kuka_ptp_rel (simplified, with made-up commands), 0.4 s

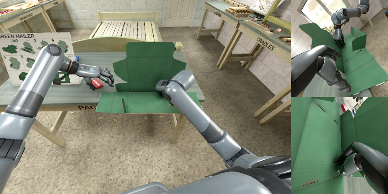R joints 8 32 -15 122 22 -78 -16, 549 -241 802, 21 -32 -92, 77 63 -4, 0, tips 14 39 123, 24 52 125, 6 53 123, -13 52 120. L joints 50 33 -22 78 95 -86 -64, 624 80 882, 7 -27 -96, 15 95 -26, 89, tips 17 6 124, 28 -100 125, 6 -100 125, -17 -100 121. Torso joints 551. Base. Head -15 48. Camera 120 -18 1304, 65 -17 -74, -26 -97 0

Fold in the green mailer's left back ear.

R: PTP_REL {A1 3.40, A2 0.28, A3 -0.73, A4 -2.02, A5 2.15, A6 -4.96, A7 0.19}
R: SET_ring({ring_x 0.3, ring_y -2.8, ring_z -0.7})
L: PTP_REL {A1 13.36, A2 -7.76, A3 -0.80, A4 -29.98, A5 -1.44, A6 0.24, A7 -16.97}
L: GRIP(89.3)
